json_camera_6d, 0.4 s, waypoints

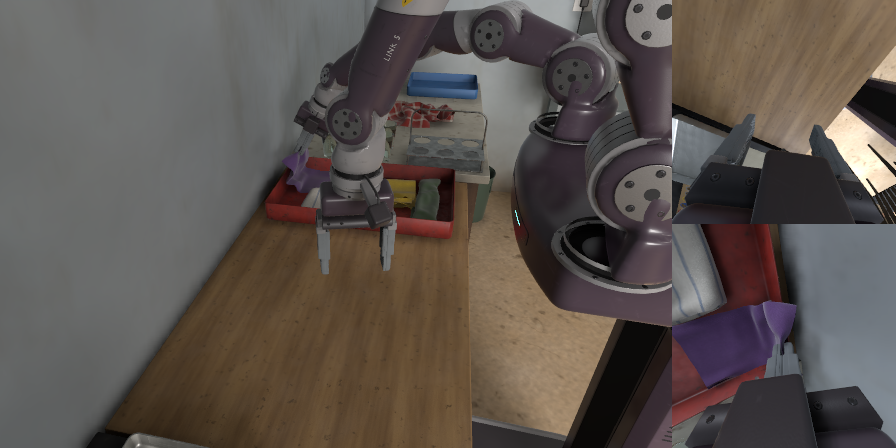R -96 -207 1287, -43 68 59, -88 -47 -10, 4. L 28 54 693, 1 84 55, 100 -5 6, 79. Base. Camera 1419, -2 -84 -55
{"right": {"position": [-0.096, -0.207, 1.287], "rotation": [-0.213, 0.557, -0.803, -0.875, -0.474, -0.096], "gripper": 0.004}, "left": {"position": [0.028, 0.054, 0.693], "rotation": [-0.083, -0.546, 0.833, 0.997, -0.053, 0.064], "gripper": 0.079}, "base": [0.000, 0.000, 0.000]}

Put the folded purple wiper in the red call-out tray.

{"right": {"position": [-0.047, -0.183, 1.296], "rotation": [-0.234, 0.541, -0.807, -0.913, -0.407, -0.008], "gripper": 0.000}, "left": {"position": [0.028, 0.054, 0.693], "rotation": [-0.083, -0.547, 0.833, 0.997, -0.053, 0.064], "gripper": 0.079}, "base": [0.000, 0.000, 0.000]}
